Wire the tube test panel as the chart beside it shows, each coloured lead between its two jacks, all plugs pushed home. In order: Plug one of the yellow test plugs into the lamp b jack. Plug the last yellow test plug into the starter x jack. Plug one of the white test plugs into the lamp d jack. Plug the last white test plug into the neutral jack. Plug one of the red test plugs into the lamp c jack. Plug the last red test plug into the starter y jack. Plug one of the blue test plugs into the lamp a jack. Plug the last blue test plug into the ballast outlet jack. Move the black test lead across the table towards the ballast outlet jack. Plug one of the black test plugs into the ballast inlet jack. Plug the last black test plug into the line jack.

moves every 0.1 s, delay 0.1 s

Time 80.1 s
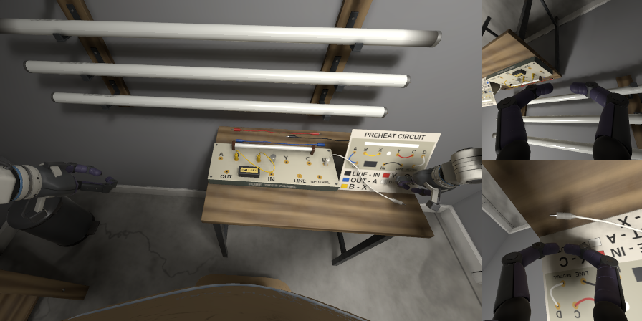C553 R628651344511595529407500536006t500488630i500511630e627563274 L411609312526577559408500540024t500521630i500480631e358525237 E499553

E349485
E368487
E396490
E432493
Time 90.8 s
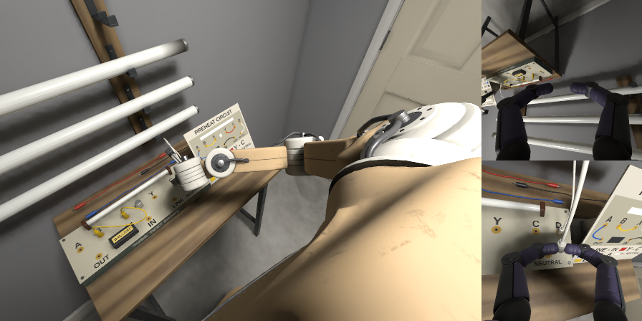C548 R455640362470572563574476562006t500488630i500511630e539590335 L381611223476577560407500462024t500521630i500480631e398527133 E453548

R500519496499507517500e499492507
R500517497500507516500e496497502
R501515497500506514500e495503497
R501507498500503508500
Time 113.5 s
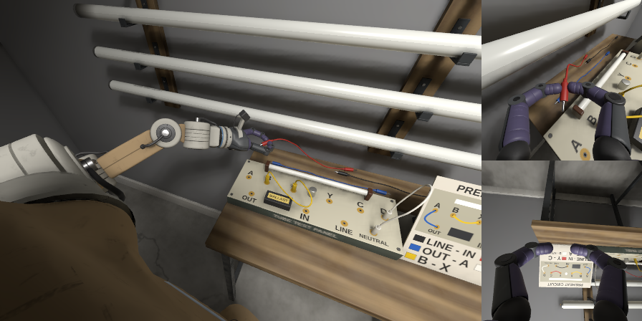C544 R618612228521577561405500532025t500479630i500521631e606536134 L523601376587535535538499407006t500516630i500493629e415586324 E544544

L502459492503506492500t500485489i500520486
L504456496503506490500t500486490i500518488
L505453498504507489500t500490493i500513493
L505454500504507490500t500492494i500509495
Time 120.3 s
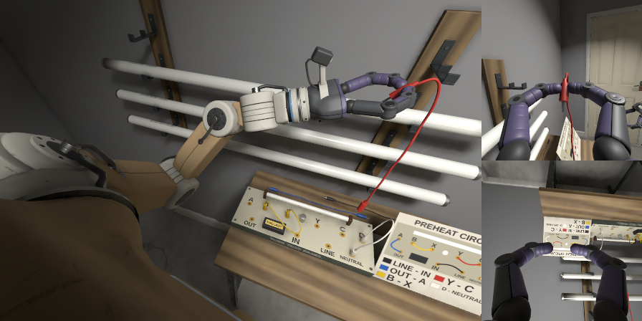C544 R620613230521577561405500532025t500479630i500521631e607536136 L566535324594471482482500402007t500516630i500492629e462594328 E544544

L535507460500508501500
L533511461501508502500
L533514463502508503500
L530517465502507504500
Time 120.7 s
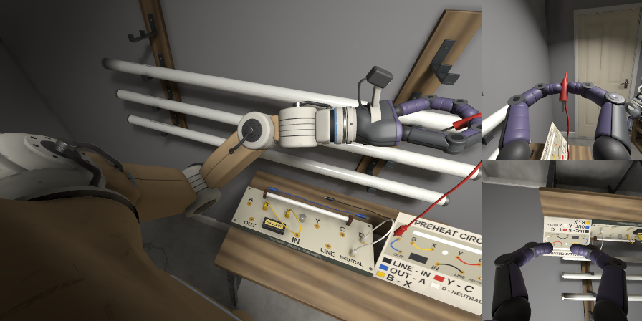C544 R620612230521577561405500532025t500479630i500521631e607536136 L581539308592473471470500405007t500515630i500492630e475594322 E544544

L526519470502505505500
L520523474502504506500
L517526478502504507500
L513531482503503509500
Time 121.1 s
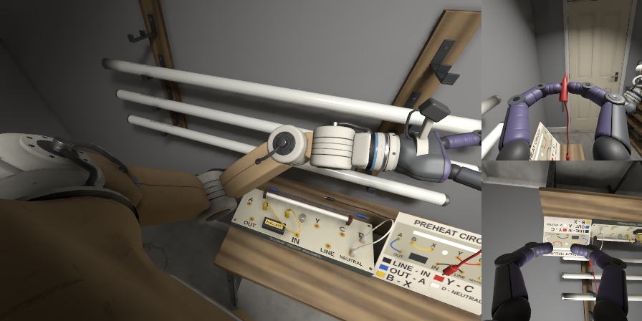C544 R620612230521577561405500532025t500479630i500521631e607536136 L593547295590479463462501407007t500515630i500492630e484593317 E544544

L511536485504501510500t500485489i500519488
L508542487505500512500t500484487i500521486
L506546488505499513500t500487490i500517490
L504548491505498513500
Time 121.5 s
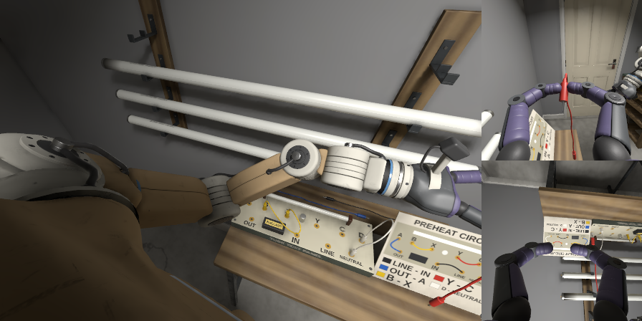C544 R620612230521577561405500532025t500479630i500521631e607536136 L598562288591494460460500409007t500516630i500492630e486594315 E544544

L502545494505497512500t500485489i500519488
L501542496504496510500i500518489
L500535497504497508500t500488491i500515492
L499529497503497507500i500514493
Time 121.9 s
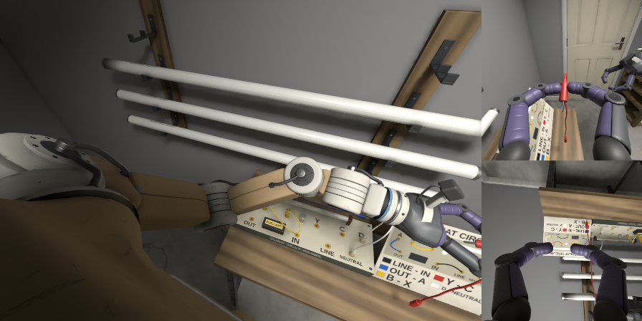C544 R620612230521577561405500532025t500479630i500521631e607536136 L600582285592511463463500407007t500515630i500492630e484596312 E544544

L499523498502497506500t500491493i500510495e499501499
L499517499t500492494i500509496e499501500
L499512501501499502500e500501499
L498507500
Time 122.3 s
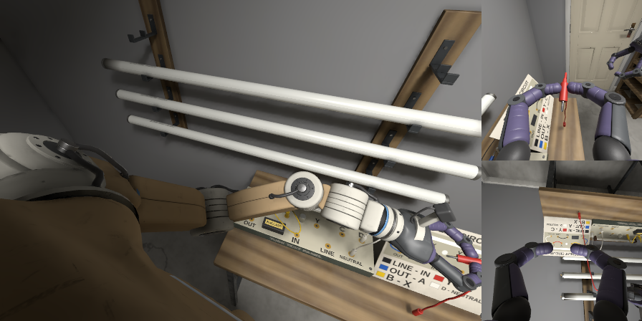C544 R620612230521577561405500532025t500479630i500521631e607536136 L601593284592520467466500406007t500516630i500492630e483598311 E544544

L498504499
L498503500
L499503500
L499503500
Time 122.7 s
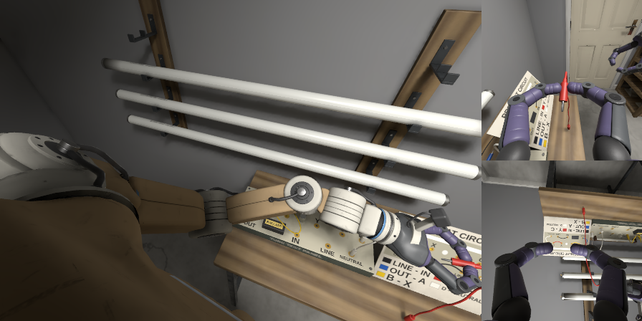C544 R620612230521577561405500532025t500479630i500521631e607536136 L601596284592521467467500406007t500516630i500492630e482598310 E544544

L498503500
L498503500
L498504500
L498504500
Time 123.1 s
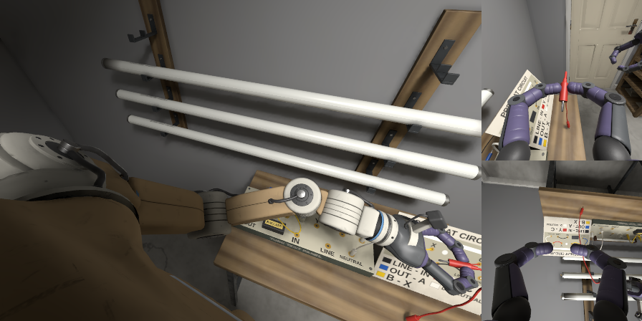C544 R620612230521577561405500532025t500479630i500521631e607536136 L601598285592521467467500406007t500516630i500492630e482599310 E544544

L498503500
L498503500
L499503500
hold
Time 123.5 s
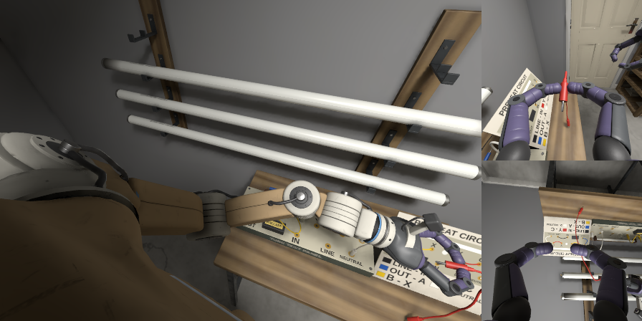C544 R620612230521577561405500532025t500479630i500521631e607536136 L601600284592521467467500406007t500516630i500492630e481599309 E544544

hold
hold
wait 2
L497498500
hold
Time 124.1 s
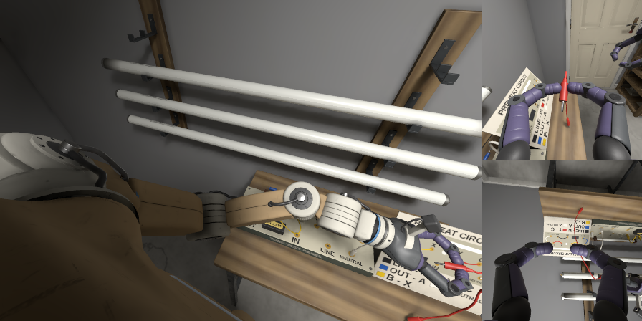C544 R620612230521577561405500532025t500479630i500521631e607536136 L601601285592521467467500406007t500516630i500492630e481600309 E544544

hold
hold
L493499502
L486500504501500501500
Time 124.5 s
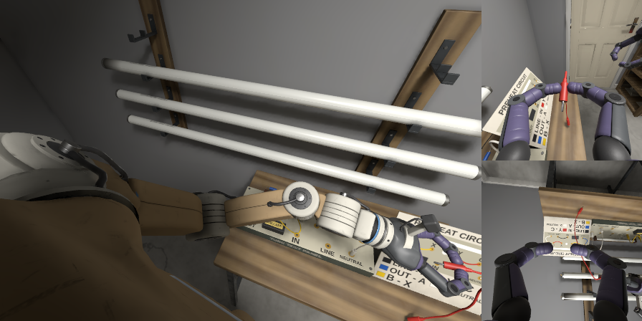C544 R620612230521577561405500532025t500479630i500521631e607536136 L600601285592521467467500406007t500516630i500492630e481600309 E544544

L479501507501500502500
L476502509501500503500
L473503511501499503500t500491494i500510495
L471505511501499503500
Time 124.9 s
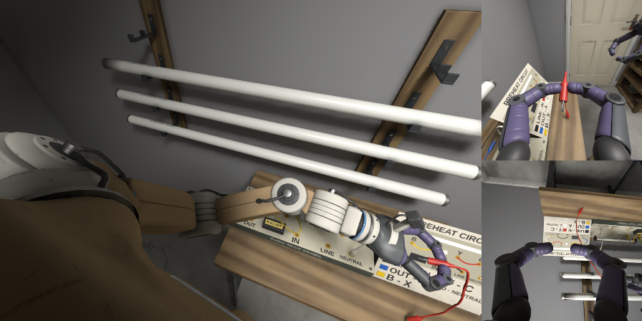C544 R620612230521577561405500532025t500479630i500521631e607536136 L594602287592524468467500406007t500516630i500492630e475601311 E544544

L469507511501499504500t500492494i500509496
L467510512501500504500t500490493i500512494
L466514513501500504500t500489492i500514492
L464518514502499505500t500487491i500516491e468499511
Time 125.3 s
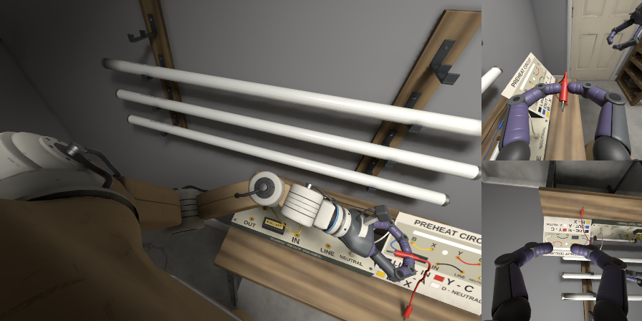C544 R620612230521577561405500532025t500479630i500521631e607536136 L581605292591529470468500405007t500516630i500492630e465603315 E544544

L463522514502499506500t500486489i500518488
L462525515502500506500t500486490i500517489
L463528514501500505500i500518489
L464529514502500505500t500489492i500514493
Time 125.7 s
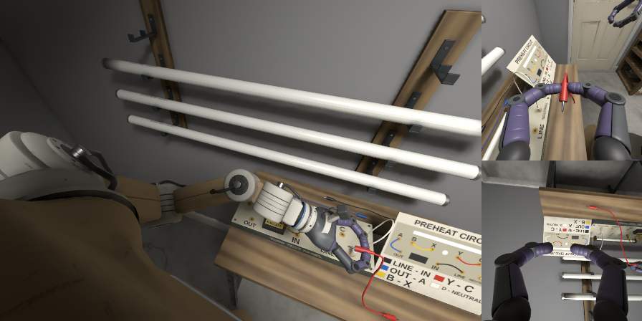C544 R620612230521577561405500532025t500479630i500521631e607536136 L567614298588537472469500405007t500516630i500492630e451602318 E544544

L465531513502500505500t500492494i500509496
L466533513502500505500
L467535512501501505500
L468535511501502505500
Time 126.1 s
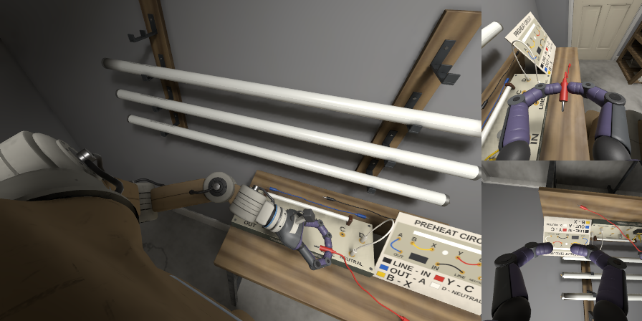C544 R620612230521577561405500532025t500479630i500521631e607536136 L553628303586544473470500405007t500516630i500492630e438601318 E544544

L469537510502503505500
L470537509502503505500
L471538508502504504500
L471538507501505504500
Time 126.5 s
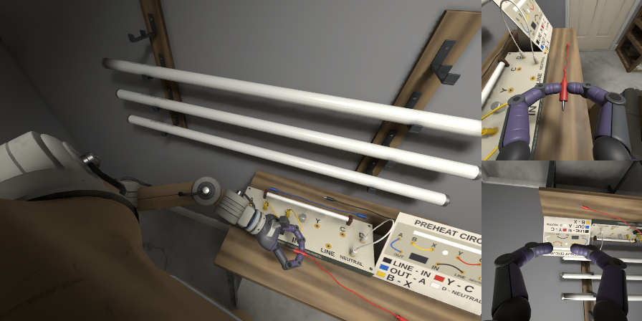C544 R620612230521577561405500532025t500479630i500521631e608536136 L541643308581550471466500406006t500515629i500492630e430599318 E544544

L471538506501506503500
L470537505502507502500
L469535504501508501500
L468532504501508501500t500493496i500510494
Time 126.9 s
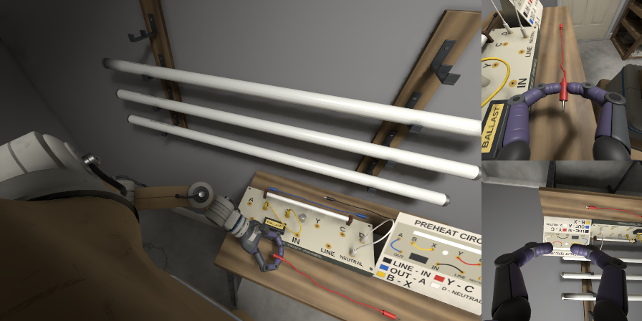C544 R620612230521577561405500532025t500479630i500521631e608536136 L529659310577554465459501409006t500515629i500492631e427598319 E544544

L471527505500508501500
L475520505500507501500t500492495i500512493
L481514505500505500500
L486509504500504500500t500493496i500510494
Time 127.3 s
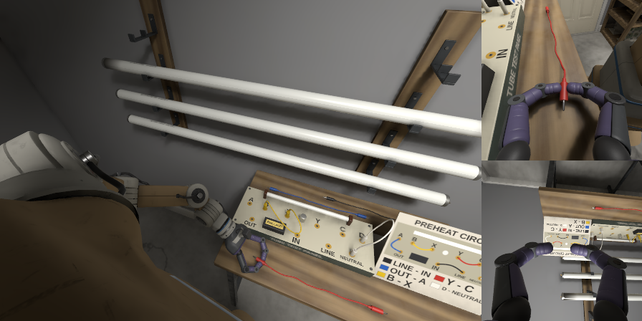C544 R620612230521577561405500532025t500479630i500521631e608536136 L517671312572554457449501414006t500515629i500492630e429597321 E544544

L492504502
hold
L499499500500500501500
hold
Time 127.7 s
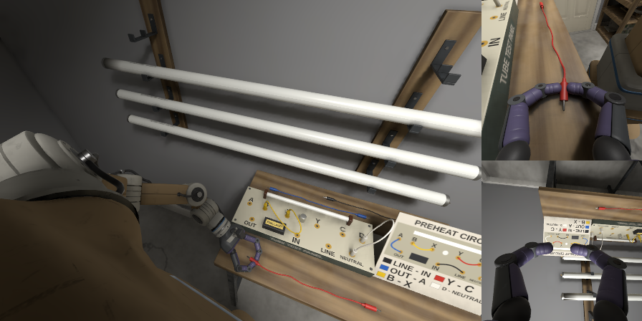C544 R620612230521577561405500532025t500479630i500521631e608536136 L514674313571554455446501416006t500515629i500492630e430596322 E544544

hold
hold
Lt500495497i500508495
Lt500498499i500503499
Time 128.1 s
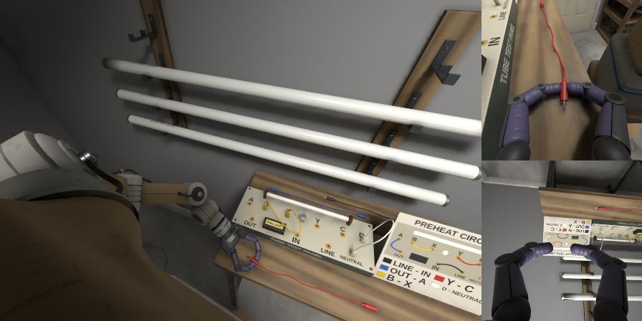C544 R620612230521577561405500532025t500479630i500521631e608536136 L514674313570555455446500416006t500515629i500492630e431596322 E544544

Lt500501500i500499500
Lt500503500i500497500
Lt500505500i500495500
Lt500507500i500488500
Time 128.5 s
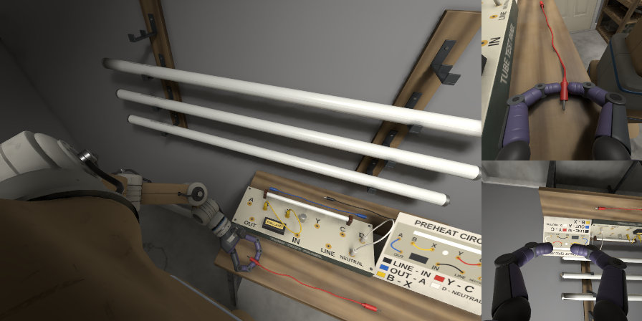C544 R620612230521577561405500532025t500479630i500521631e608536136 L514674313570555455446500416009t500517629i500491630e431596322 E544544

Lt500504500i500490500
Lt500499500i500494500
hold
hold
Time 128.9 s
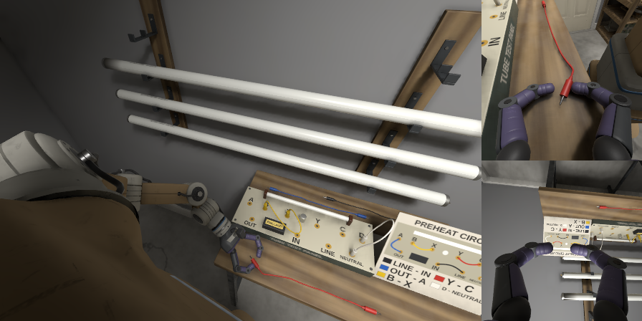C544 R620612230521577561405500532025t500479630i500521631e608536136 L514674313570555455446500416024t500522629i500481630e431596322 E544544

L499497500
L498489500
L497480500
L498478500503499505500
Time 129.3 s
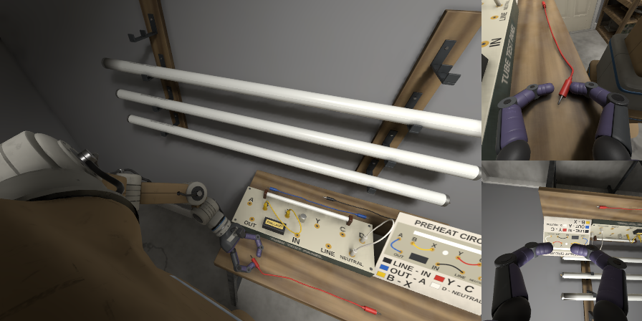C544 R620612230521577561405500532025t500479630i500521631e608536136 L514672313570555455446500416022t500520629i500481630e429596323 E544544

L501481499507497512500t500500501
L503481497511495519500e492489508
L505480496513495524500
L504481497513495523500
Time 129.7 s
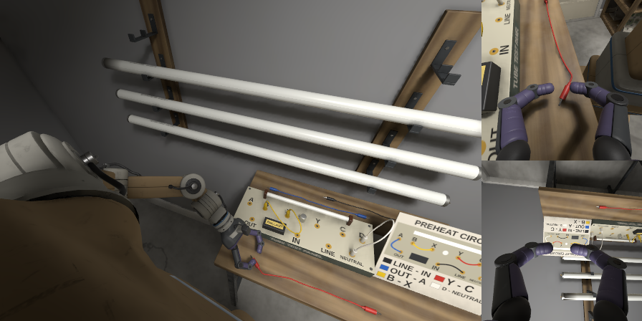C544 R620612230521577561405500532025t500479630i500521631e608536136 L514665313562569463449499414022t500520630i500481630e424592324 E544544

L504484499512495520500
L502490500508497513500
L500495500
hold
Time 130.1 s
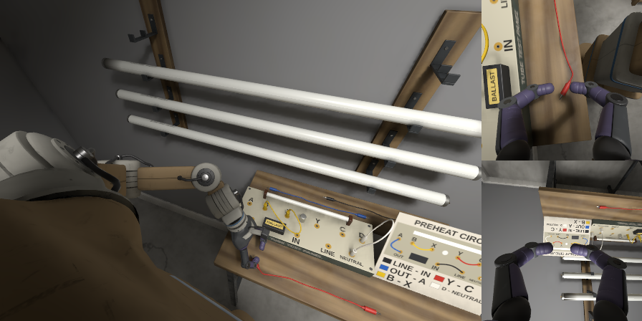C544 R620613230521577561405500532025t500479630i500521631e607537136 L515659313543588479455500411022t500520630i500481630e431591329 E544544

hold
hold
hold
L500500500
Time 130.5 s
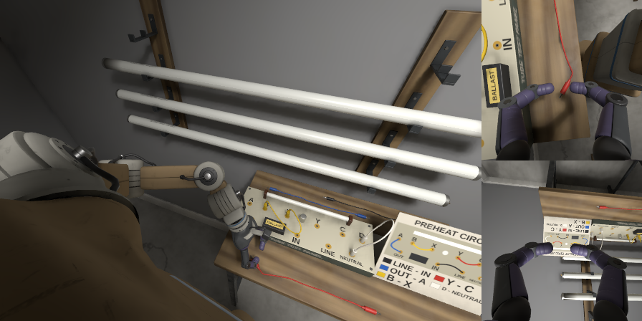C544 R620612230521577561405500532025t500479630i500521631e608536136 L515659313542588479455500411022t500520630i500481630e432591329 E544544

hold
hold
hold
L497492504504505498500t500501500i500499501
L494485509509510497500
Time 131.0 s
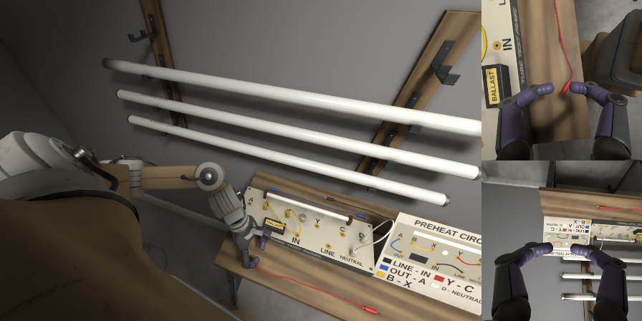C544 R620612230521577561405500532025t500479630i500521631e608536136 L515659313542588479455500411022t500520630i500481630e432591329 E544544

L490476516516517495500i500499500
L486469520521523494500
L484464524524528494500
L483465525525530495500
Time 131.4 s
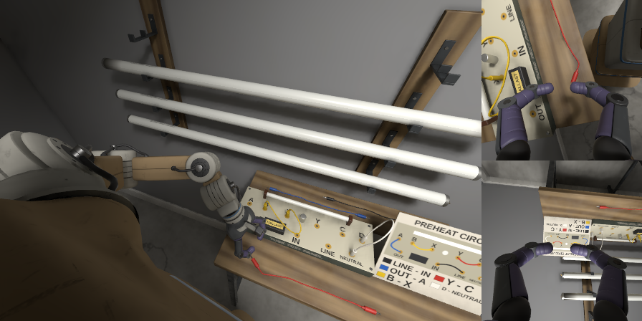C544 R620612230521577561405500532025t500479630i500521631e608536136 L512651319544589488437521425024t500521630i500480631e427585333 E544544

L484466525526531495500
L484469524526531496500
L484470523526531498500
L485472523526532499500
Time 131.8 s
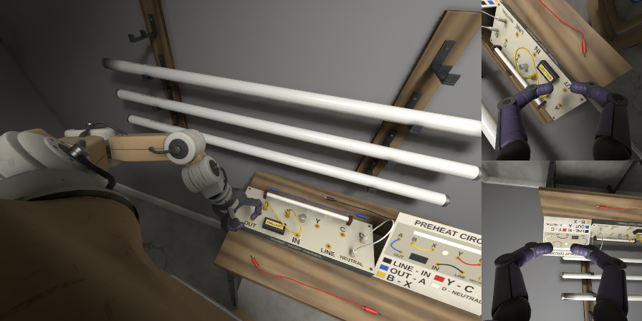C544 R620612230521577561405500532025t500479630i500521631e608536136 L505637329547588501416545470024t500521630i500480630e419573337 E544544

L486473522526532499500
L487475520526531500500
L488477518526531500500
L489478517527531501500
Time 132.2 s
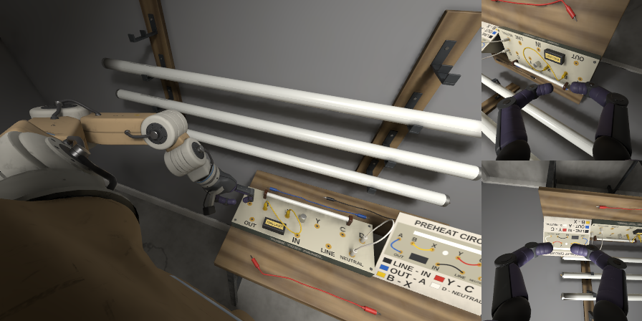C544 R620612230521577561405500532025t500479630i500521631e608537136 L500626339551585511416547526024t500521630i500480630e411561337 E544544

L489479516527531502500
L491480514526530502500
L492482514525529502500
L493484511523526502500
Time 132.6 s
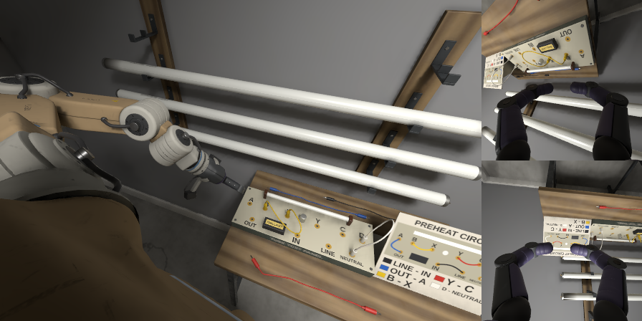C544 R620612230521577561405500532025t500479630i500521631e608537136 L496618346555581519437526573024t500521630i500480630e404546336 E544544

L494487509518520502500
L496491505512513501500
L498495503507507500500
hold
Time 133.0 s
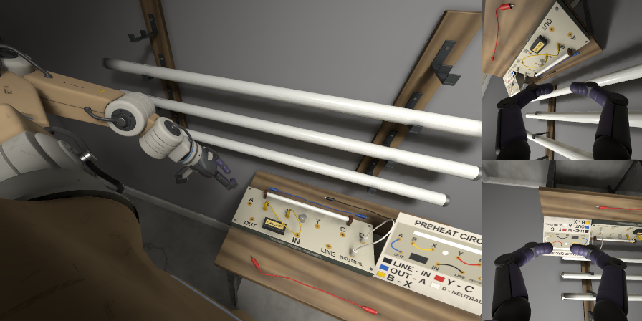C544 R620612230521577561405500532025t500479630i500521631e608537136 L494613350559577523461502592024t500521630i500480630e401535334 E544544

hold
L499499499500500500500
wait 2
B499506507
B498517519
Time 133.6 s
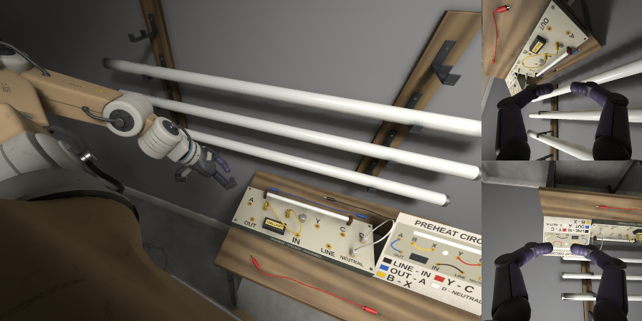C544 R620612230521577561405500532025t500479630i500521631e608537136 L494613350560577523463500593024t500521630i500480630e401534333 E544544

B496530532
B493541544
B491550554
B490555560
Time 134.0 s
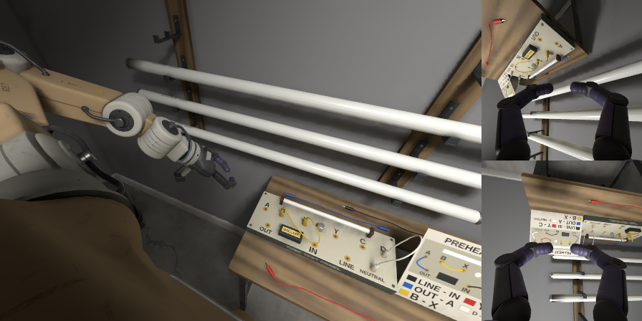C544 R619613231520577561405500532025t500479630i500521631e607537137 L493612351560577524463500593024t500521630i500480630e400533334 E544544

B490558563
B490556562
B490554559
B492546550
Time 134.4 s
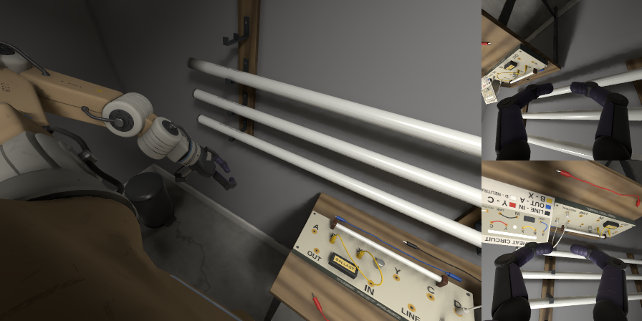C544 R620612230521577561405500532025t500479630i500521631e608536135 L494613350560577523463500593024t500521630i500480630e401534333 E544544

B494537540
B496525528
B498512513
hold
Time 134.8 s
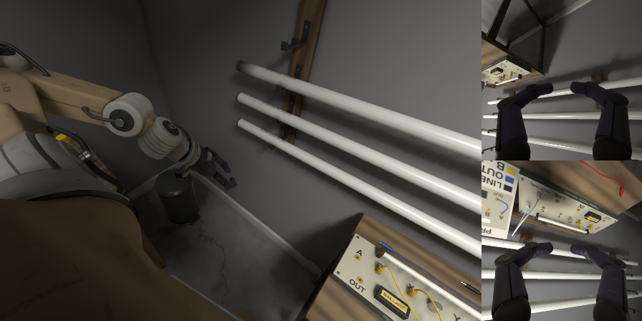C544 R621612230521577560405501532025t500479630i500521631e609536135 L495613349560576523463501593024t500521630i500480630e403534332 E544544

hold
hold
hold
hold
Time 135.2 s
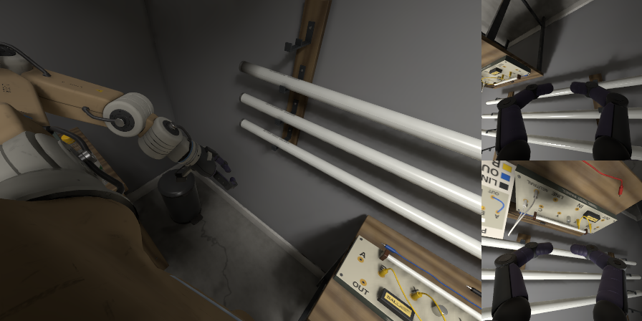C544 R620613230521577561405500532025t500479630i500521631e607537136 L494612350560577524463500593024t500521630i500480630e401534334 E544544

hold
hold
E499500
E488502
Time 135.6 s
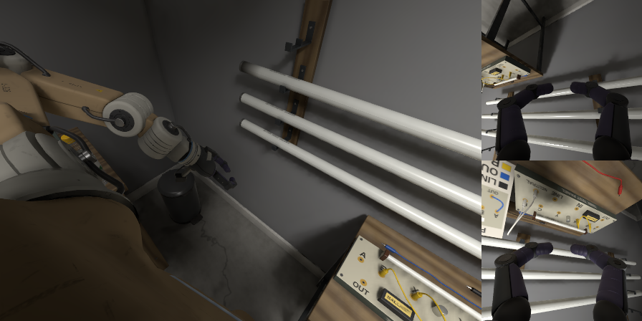C544 R620612230521577561405500532025t500479630i500521631e608537136 L494613350560577523463500593024t500521630i500480630e401534333 E544544

E465505
E434509
E402513
E374517
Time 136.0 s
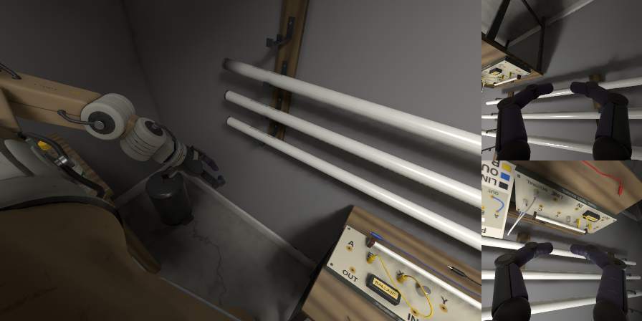C545 R619612244514577562402500521025t500479630i500521631e618536148 L481612349557577530453500588024t500521630i500480630e391534322 E537545

E351520
E338522
E335523
E341522
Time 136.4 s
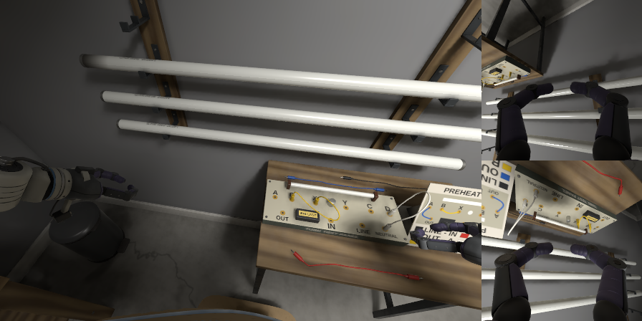C550 R594611306478577560406500466025t500479630i500521631e643535225 L421611321532577556413500550024t500521630i500480630e359532250 E505550

E357520
E379517
E409512
E444507
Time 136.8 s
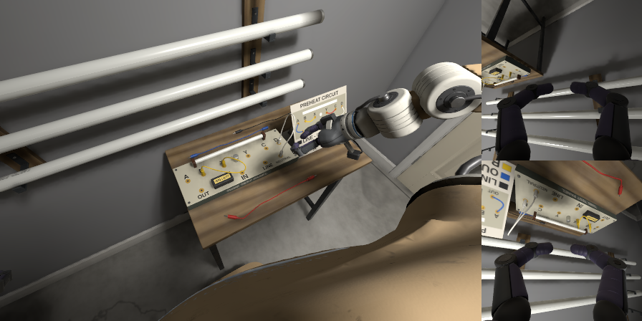C554 R533609348447577536444500417025t500479630i500521631e620533311 L383609259493577564401500490024t500521630i500480630e375531165 E469555

hold
hold
hold
hold
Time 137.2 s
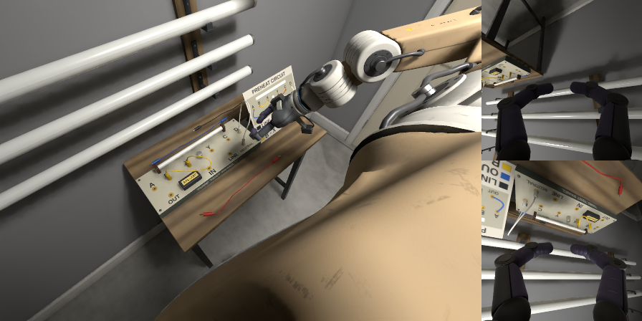C556 R510609352441577525461500408025t500479630i500521631e603533333 L381609236481577562404500471024t500521630i500480630e390530142 E458556

hold
hold
R495504493500498500500
R488511486500495500500t500503499i500496498
R479520478500492500500t500501500i500499500
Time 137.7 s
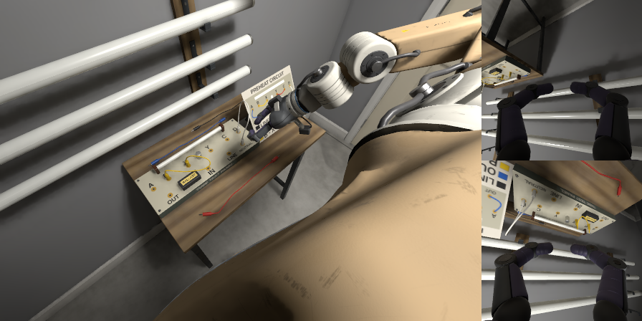C556 R508610351441577524463500407025t500479630i500520631e602534333 L381609236481577562404500470024t500521630i500480630e390530142 E458556

R473528472500490500500t500504499i500494498
R468534466500489500500t500506497i500490496
R468538464500489499500t500499500i500500501
R469540463500488499500t500498501
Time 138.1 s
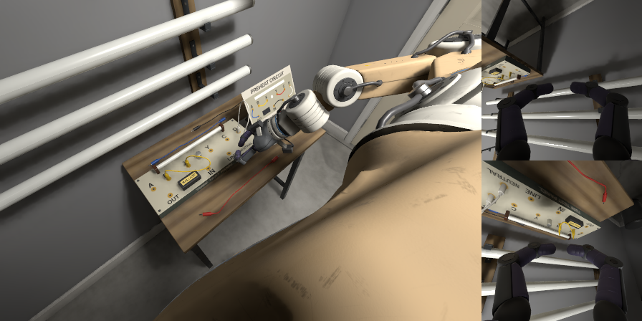C556 R496622339438577515476500403012t500484628i500513628e596553337 L381609236481577562404500470024t500521630i500480630e390530142 E458556

R469542462500488499500
R471542464500489499500t500499501i500503501
R473543464500489499500
R475542466500489499500
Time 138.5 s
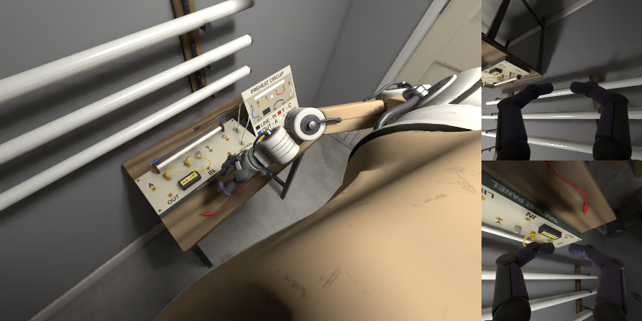C556 R484640324438578505493500400020t500481630i500518631e585575333 L381609236481577562404500470024t500521630i500480630e390530142 E458556

R479538469500490499500
R485528477500493500500
R490519484500495500500
R496509492
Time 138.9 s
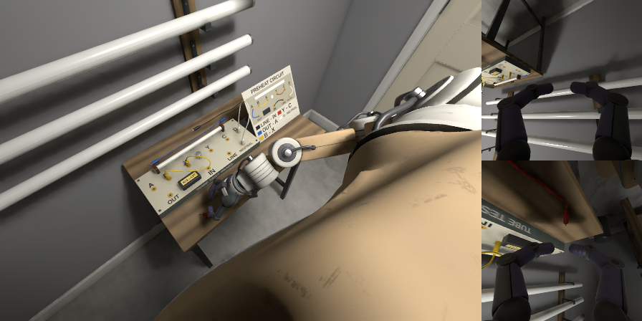C556 R476655313438579496505500400021t500481630i500518631e575589327 L381609236481577562404500470024t500521630i500480630e391530142 E458556

R499502498
R501499500
hold
R501500500
R500507500501500499500
R498515500501500498500
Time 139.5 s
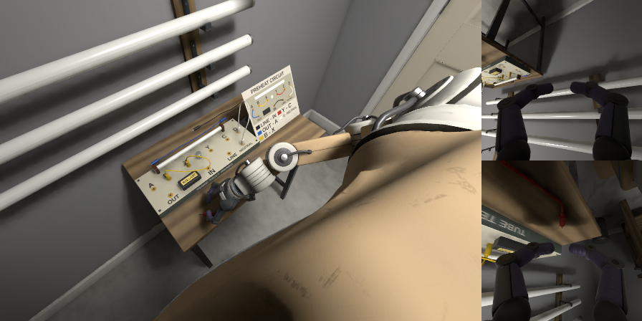C556 R475656312439579496507500400021t500481630i500518631e573590325 L381609236481576562404500470024t500521630i500480630e390530142 E458556

R497523500500501497500
R497526500500501497500
R498524500
R499519500501500499500
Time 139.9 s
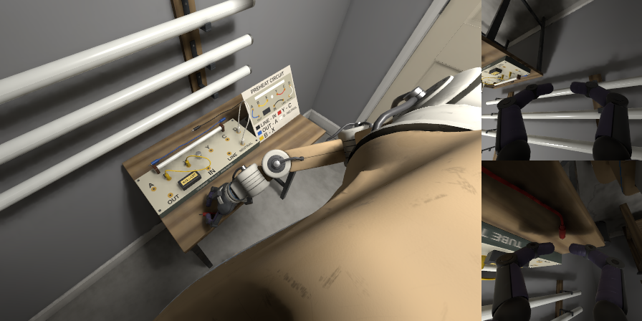C556 R473665312441581496506500400021t500481630i500518631e569594323 L381609236481577562404500470024t500521630i500480630e390530142 E458556

R500512500
R501508499
R501504500
hold
